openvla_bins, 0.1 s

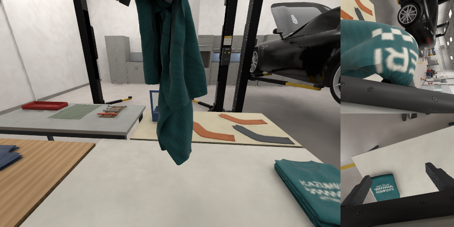R 369 -9 90, 0 93 38, -99 -5 13, 110. L -3 -262 331, 82 9 56, 50 -58 -64, 8. Base. Head 8 22. Camera 1393, 0 -93 -38

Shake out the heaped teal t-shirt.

128 128 128 128 128 128 255 128 108 120 128 128 128 13 128 128 128 128 128
